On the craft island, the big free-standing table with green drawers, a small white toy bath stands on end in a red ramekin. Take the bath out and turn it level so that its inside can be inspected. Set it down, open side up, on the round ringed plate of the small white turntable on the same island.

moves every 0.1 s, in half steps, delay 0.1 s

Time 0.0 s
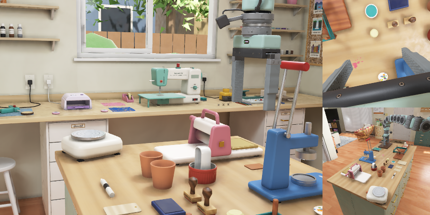C510 R553534459500600500463500593110e503440473

hold
Re499506502
Re496522507
Re493536506
Re493536506
Re494536499
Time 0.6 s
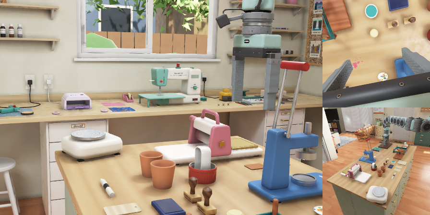C510 R553533459500600500463500593110e502446474

R500502500e493540498
Re492534494
Re494532491
Re492534485
Re496534482
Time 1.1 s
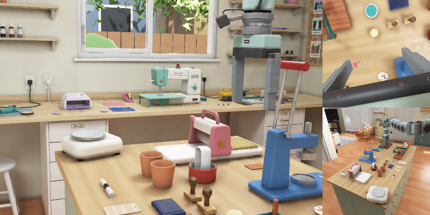C510 R553533459500600500463500593110e500455473

Re498530482
Re497528480
Re499528478
Re499524478
R499502502502500500475e496524476
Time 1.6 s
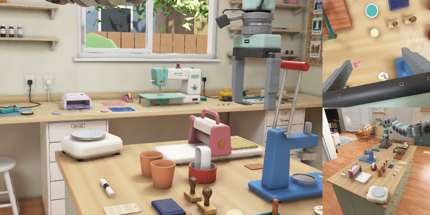C510 R553533459500600500463500593110e499463467

R494508516503500495500e481538474
R488514536506500490500e464548471
R478524553507500486500e447556467
R473528568508500482500e434552466
R467534578507500480500
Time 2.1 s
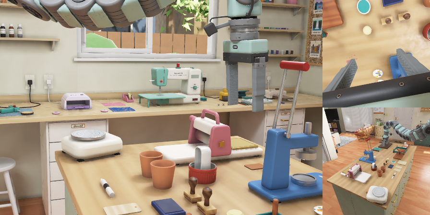C510 R549538470511599504463501593085e488476460

R467536584509500479500
R465540586510500481500
R463542587510500483500
R465542586512500481500
R465542585512500481500
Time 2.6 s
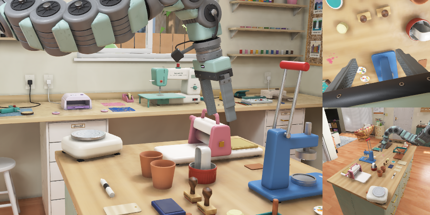C510 R539548493528595510463501593085e474490455

R467542586510500481500
R469542584510500481500
R469542584511498479500
R468544580509498479500
R470546579509500479500
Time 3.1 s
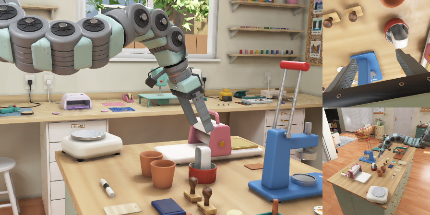C510 R531559513543589517463500593085e464501459

R472544579510500481500
R474540564507500486500
R483528547504500491500
R492516527
hold
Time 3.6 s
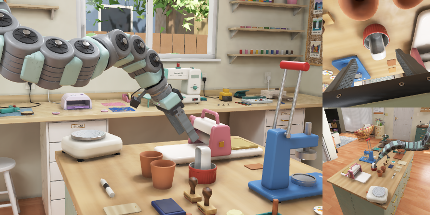C510 R523570530553582521463500593085e454513469

hold
hold
R509514502500500500494
R518530506
R531548511
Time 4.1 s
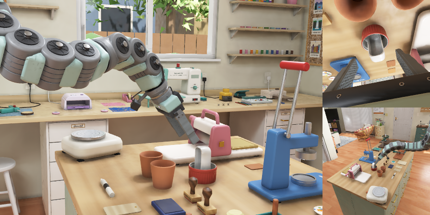C510 R526573531553582521463500593085e454514470

R541562515501498498500
R545564516501500496494
R539558517
R530540513500500498494
R516528506
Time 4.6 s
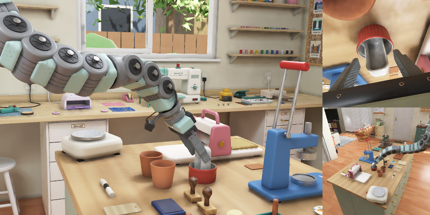C510 R536589534553582521463500593069e457520481

R508510506
hold
R502500500
R502500500500500500494
hold
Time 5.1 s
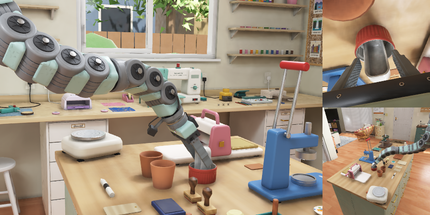C510 R537591535553582522463500593063e457521482

R500500500500500500494
hold
R500500500500500500494
hold
R500500500500500500494
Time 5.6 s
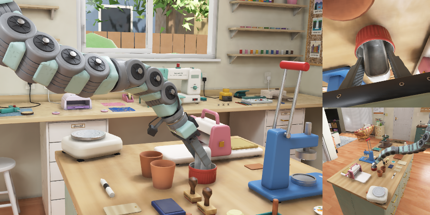C510 R537591535553582522463500593051e457521482

R500500500
R500500500500500500494
hold
R500496500
R500482500
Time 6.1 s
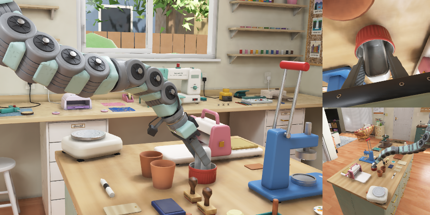C510 R537590535553582522463500593045e457520482

R500464500
R500442500
R501426504
R502438501
R502456501
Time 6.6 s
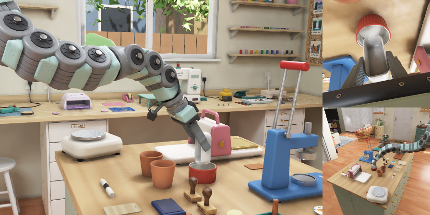C510 R537576535554582522463500593045e459515479

R502480500
R500494502
hold
hold
R488494509501504506500
R473490517501508514500e510482516
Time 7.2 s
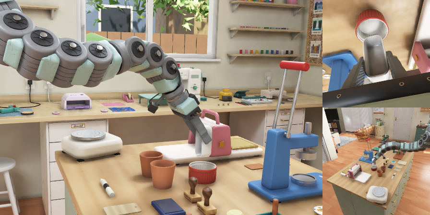C510 R536573535553582521463500593045e460513479

R455486527504512524500
R437486536504514532500
R425486547504516536500
R421488548503518536500
R416488553504518536500
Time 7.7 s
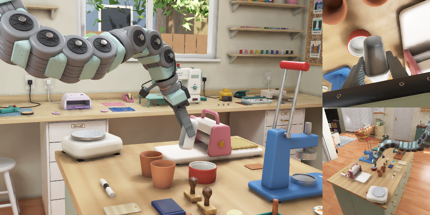C510 R521569544534592520477488597045e462509489

R410488554504516536500
R406490555504516536500
R407492559503516536500e507480546
R405496560503516538500e513472536
R407496557504516536500e509476531
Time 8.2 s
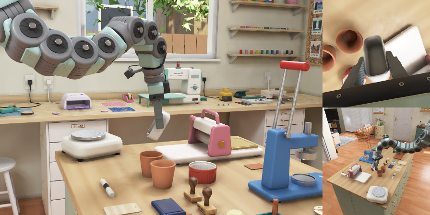C510 R497567560507598520498480598045e463505501

R407498557504516536500e504480526
R409500557504518536500e500488527
R413498556506518534500e496496526
R414502553506516534500
R419504550506516534500
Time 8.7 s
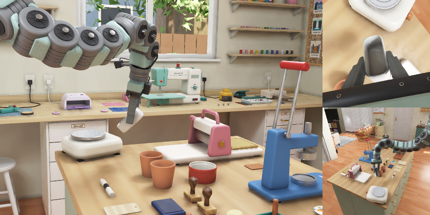C510 R473567575479594526521479595045e462503509

R423506549506516534500
R428510544506518534500
R434512542506518534500
R441514539506516534500
R447514537505516532500
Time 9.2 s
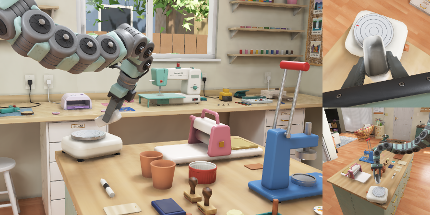C510 R453569588455582535541484590045e459510514

R450516532505518532500
R456518529505518532500
R459526526506518534500
R461532528505518532500
R472536521503514520500
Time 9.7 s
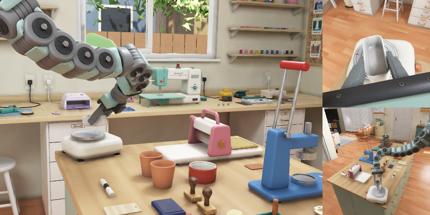C510 R441574596439565546557495582045e456517516

R481536515502506508500
R493530506502504501500
R499520502
hold
hold
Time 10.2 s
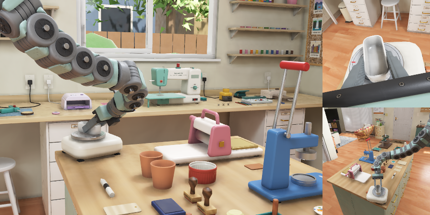C510 R436582600436558551562500578045e454521518

hold
R500504498500498500520
hold
hold
R497504497
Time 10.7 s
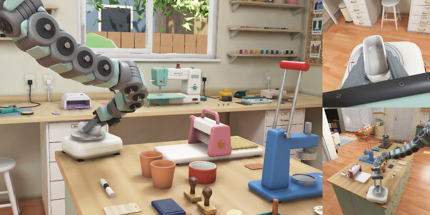C510 R436582600436558551562499579045e455520519

hold
hold
hold
hold
R503494497500500500540
R510480491500500500540
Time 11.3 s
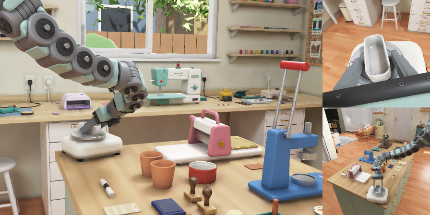C510 R436582599436558551562499579065e455520519

R521458483500500500540
R531434476500500500540
R536418477500500500539
R535412475
R528422481
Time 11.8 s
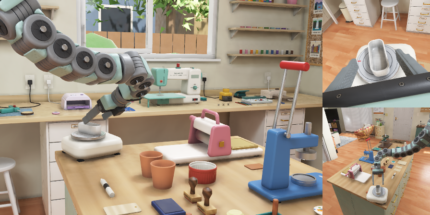C510 R443567594437559551562499578093e459517510

R520442487
R509466494
R504484499
hold
hold
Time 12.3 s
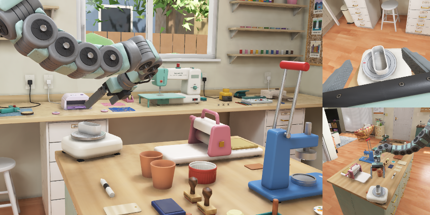C510 R446556591436558551562499578110e462514508

hold
hold
hold
hold
hold
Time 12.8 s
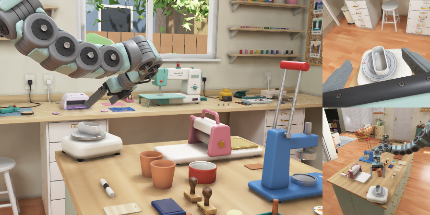C510 R446556591436558551562500579110e463514509

hold
hold
hold
hold
hold
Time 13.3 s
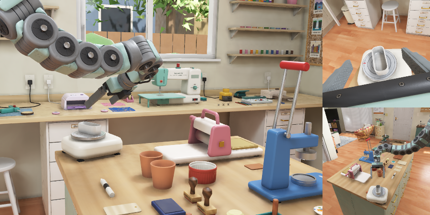C510 R446556591436558551562500579110e463514509

done
